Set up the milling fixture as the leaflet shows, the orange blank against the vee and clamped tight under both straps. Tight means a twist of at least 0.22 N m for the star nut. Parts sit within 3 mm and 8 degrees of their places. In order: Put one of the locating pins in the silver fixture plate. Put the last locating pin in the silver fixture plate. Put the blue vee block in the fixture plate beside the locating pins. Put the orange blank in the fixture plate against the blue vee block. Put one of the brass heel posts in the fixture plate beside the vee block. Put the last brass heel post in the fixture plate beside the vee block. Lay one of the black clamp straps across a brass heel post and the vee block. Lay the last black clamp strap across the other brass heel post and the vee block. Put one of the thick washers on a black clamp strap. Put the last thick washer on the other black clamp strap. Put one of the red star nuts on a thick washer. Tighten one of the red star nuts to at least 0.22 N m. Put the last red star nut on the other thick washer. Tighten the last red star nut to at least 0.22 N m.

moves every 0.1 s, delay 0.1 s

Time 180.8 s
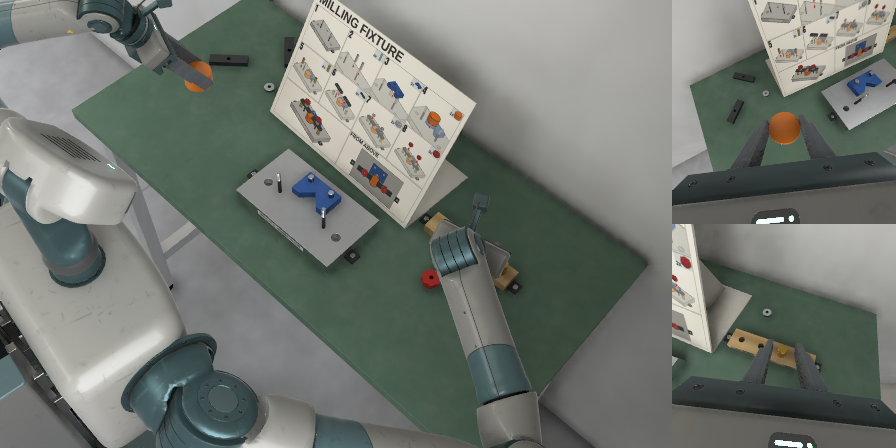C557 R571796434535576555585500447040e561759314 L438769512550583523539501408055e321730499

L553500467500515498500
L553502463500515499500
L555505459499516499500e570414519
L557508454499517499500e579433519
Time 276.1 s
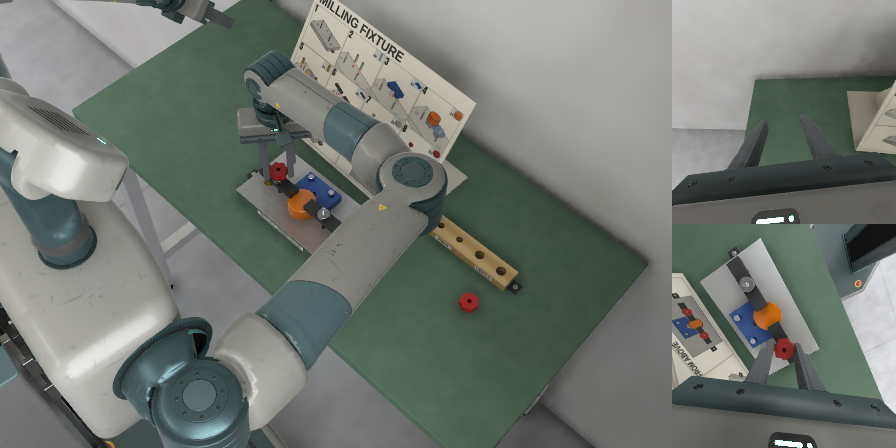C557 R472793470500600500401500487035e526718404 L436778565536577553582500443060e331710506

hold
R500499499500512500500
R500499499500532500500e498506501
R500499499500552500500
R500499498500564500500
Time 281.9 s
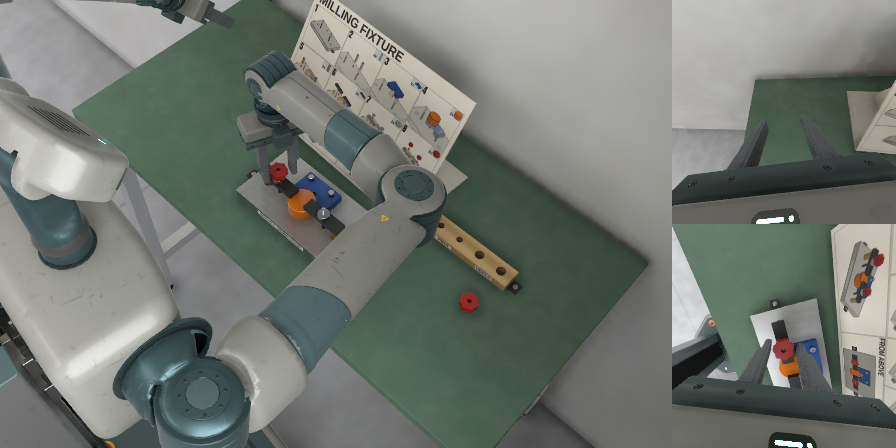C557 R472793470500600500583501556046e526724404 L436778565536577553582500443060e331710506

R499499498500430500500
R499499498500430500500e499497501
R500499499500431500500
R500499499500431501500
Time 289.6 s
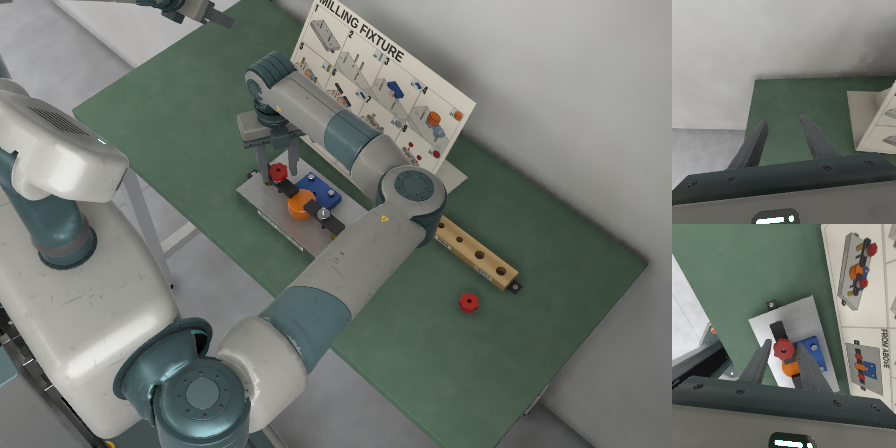C557 R472794470500600500587500549046e526724404 L436778565536577553582500443060e331710506

R500499498500426500500
R500499499500426500500
R500499499500425500500e498497502
R500498499500425500500
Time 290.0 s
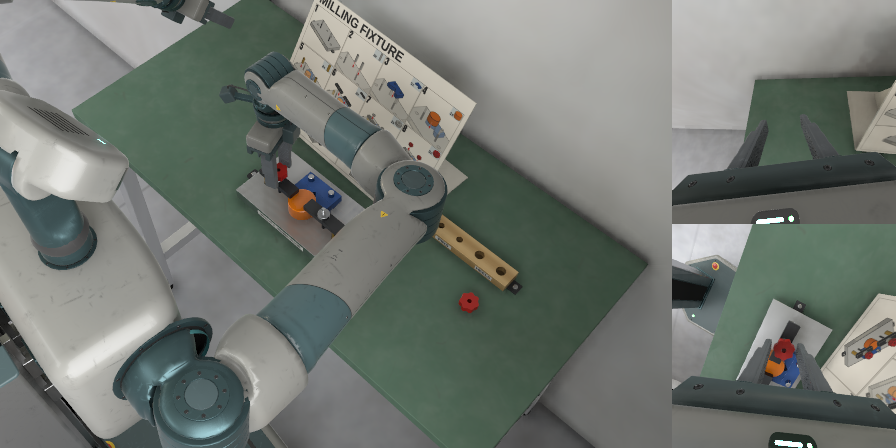C557 R472794470500600500523500597046e526722404 L436778565536577553582500443060e331710506

R500499498500425500500
R500498498500426500500
R500499498500426500500
R500499499500426500500
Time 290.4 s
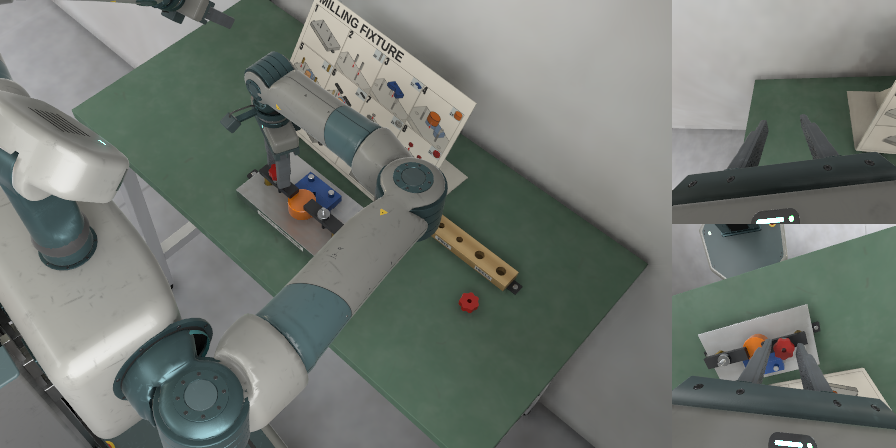C557 R472794470500600500444500583046e526720404 L436778565536577553582500443060e331710506

R500499499500426500500
R500499499500426500500
R500499499500438500500
R500499498500460500500
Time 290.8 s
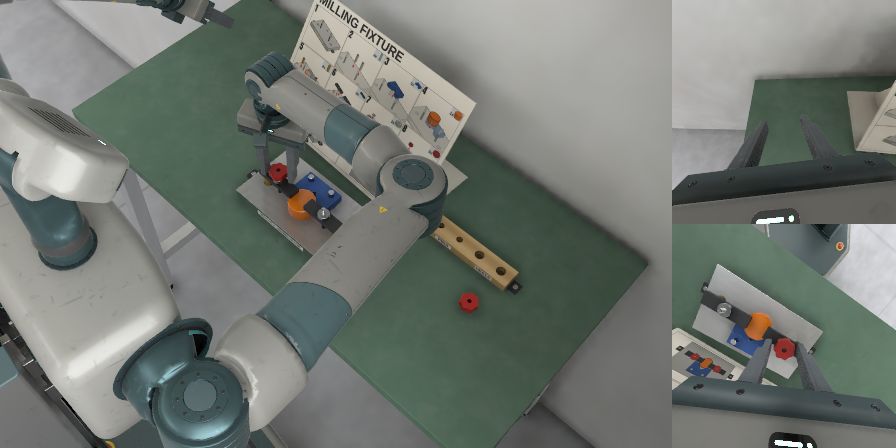C557 R472794470500600500401500515046e526719404 L436778565536577553582500443060e331710506

R499499498500481500500
hold
hold
R500499499
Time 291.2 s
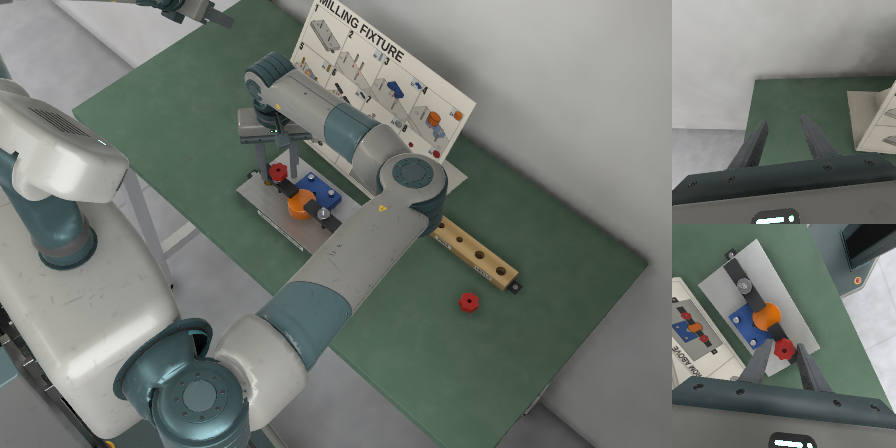C557 R472794470500600500401500490046e526718404 L436778565536577553582500443060e331710506

R500499499500500500460
R500499499500500500460
R500499498500500500461
hold
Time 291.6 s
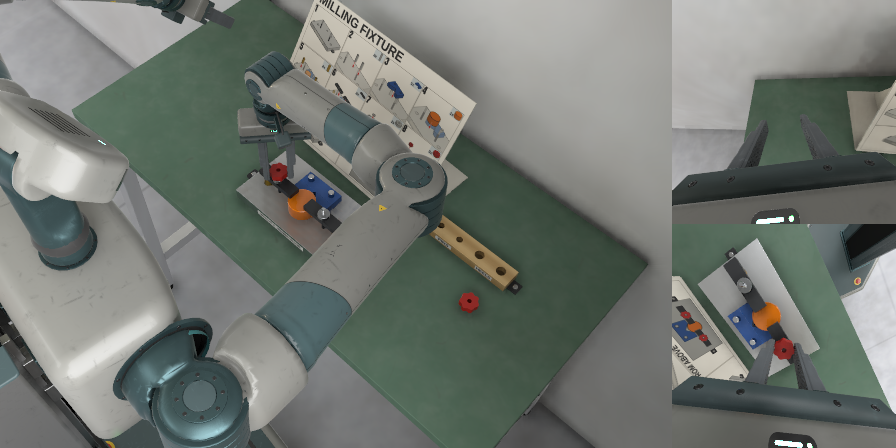C557 R472794470500600500401500489035e526718404 L436778565536577553582500443060e331710506

R500499499500512500500
R500499499500535500500
R500499499500556500500
R500499499500568500500
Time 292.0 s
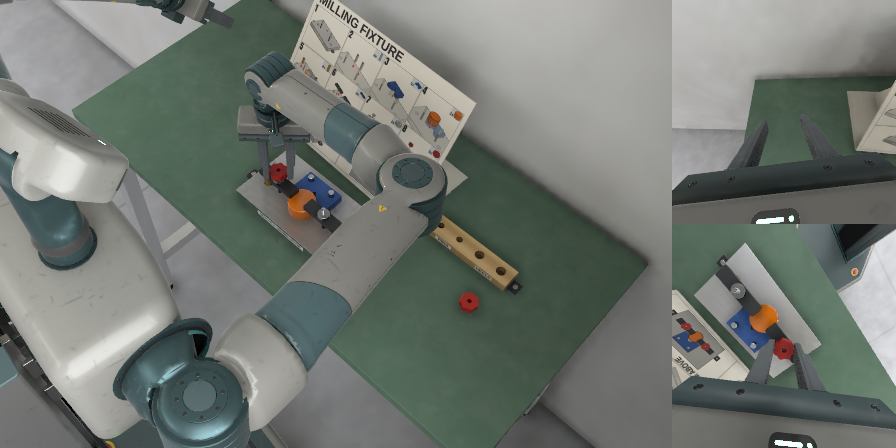C557 R472794470500600500402500518035e526719404 L436778565536577553582500443060e331710506

R500499499500572500500
R500499498500574500500e498507501
R500499498500575500500
R500499499500575500500
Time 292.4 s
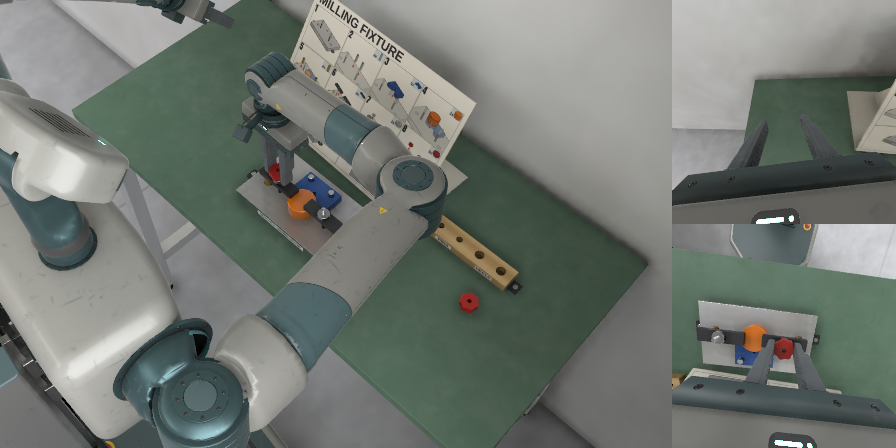C557 R472794470500600500446500584035e526720404 L436778565536577553582500443060e331710506

R500499499500574500500
R500499499500574500500
R500499499500574500500
R500499499500575500500e497510501
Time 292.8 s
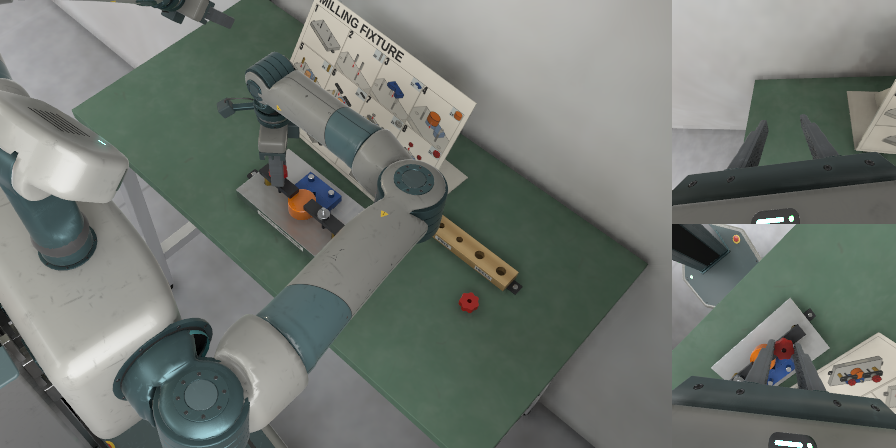C557 R472794470500600500525500597035e526722404 L436778565536577553582500443060e331710506

R500499499500575500500
R500499499500575500500
R500499499500575500500
R500499499500574500500
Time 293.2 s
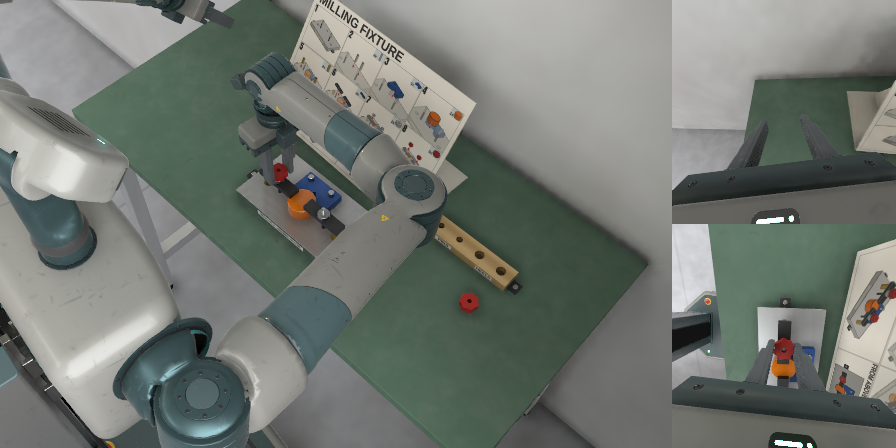C557 R472794470500600500588500547035e526725404 L436778565536577553582500443060e331710506

R500499499500574500500
R500499499500574500500
R500499499500575500500
R500499499500575500500
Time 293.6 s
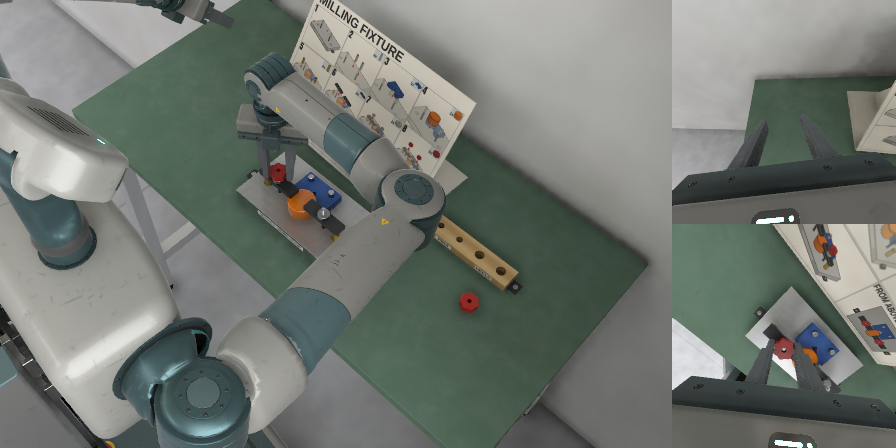C557 R472794470500600500594500467035e526727403 L436778565536577553582500443060e331710506

R500499499500575500500e496514500
R500499499500574500500
R500499499500574500500
R500499499500574500500
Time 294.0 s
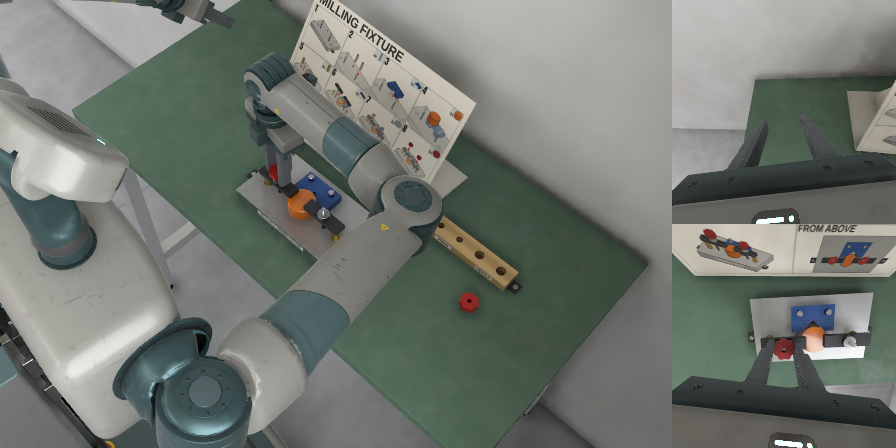C557 R472794470500600500539500408035e525732403 L436778565536577553582500443060e331710506

R500499499500575500500
R501499499500575500500
R501499499500563500500
R501499499500540500500
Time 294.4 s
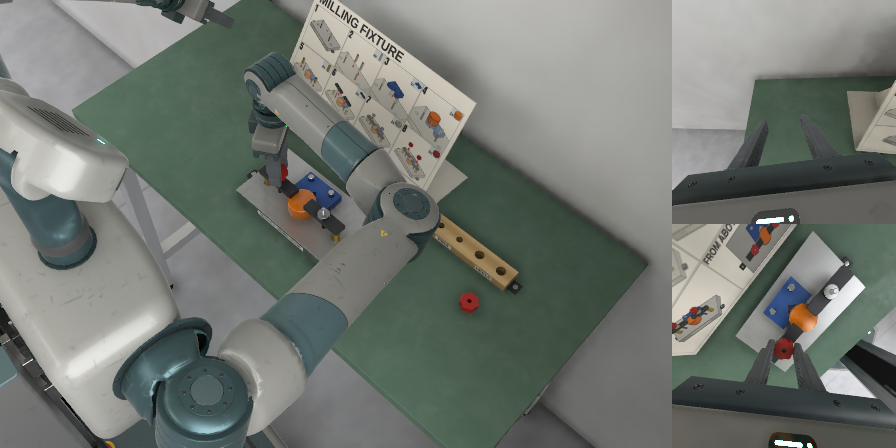C557 R472794470500600500461500408035e524736403 L436778565536577553582500443060e331710506

hold
hold
hold
hold
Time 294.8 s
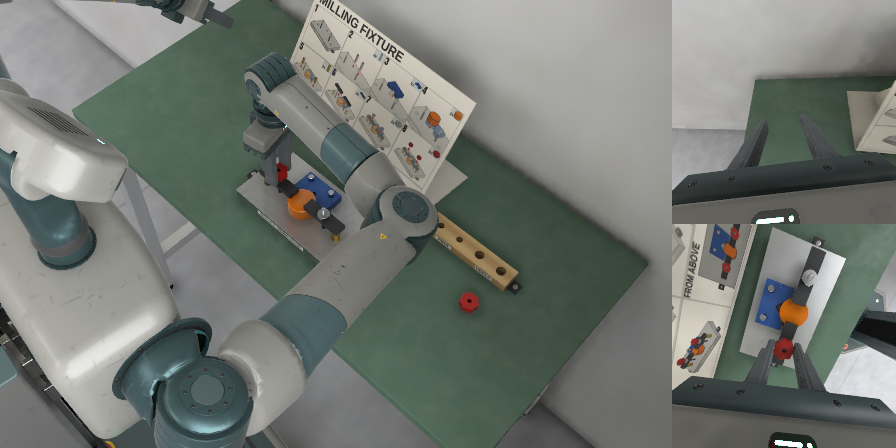C557 R472794470500600500446500416035e524737403 L436778565536577553582500443060e331710506

R500499499500500500511
hold
hold
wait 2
R500499498
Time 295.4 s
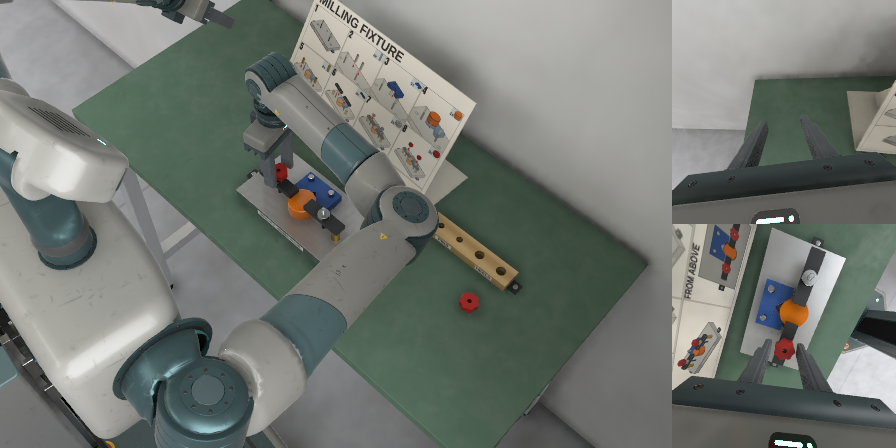C557 R472794470500600500446500416046e524736403 L436778565536577553582500443060e331710506

R500499498500496500500
R500499498500477500500
R500499498501455500500
R500499499501437500500
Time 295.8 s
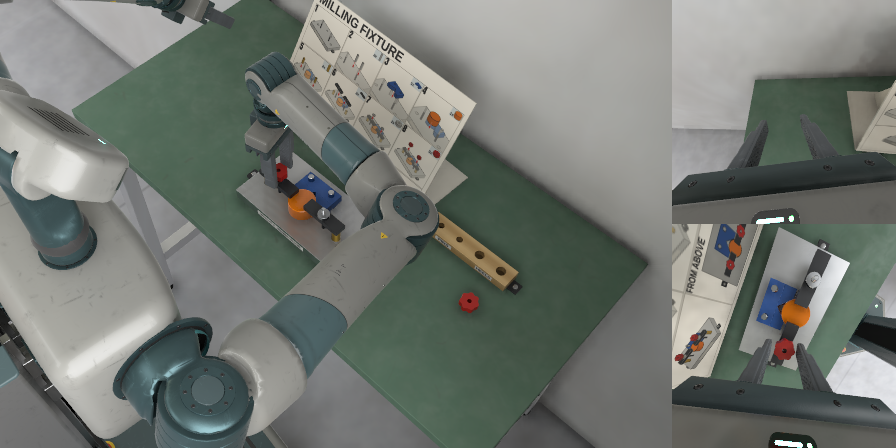C557 R472794470500600500463500407046e524735403 L436778565536577553582500443060e331710506

R499499498500429500500
R500498499500426500500
R499499499500426500500
R500499499500426500500
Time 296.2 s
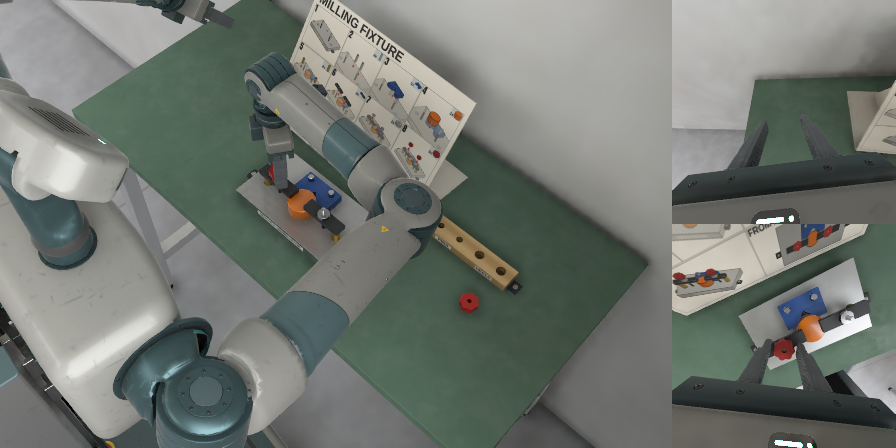C557 R472794470500600500541500409046e525731403 L436778565536577553582500443060e331710506

R500499498500426500500
R500499498500425500500
R500498498500425501500
R500499499500425501500
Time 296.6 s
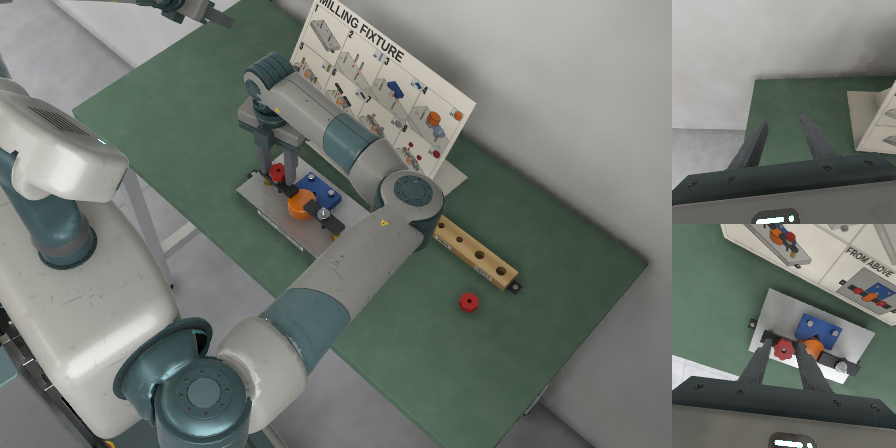C557 R472794470500600500595500469046e526727404 L436778565536577553582500443060e331710506

R500499498500426501500
R500499499501426500500
R500499499501426500500
R500498498500426500500
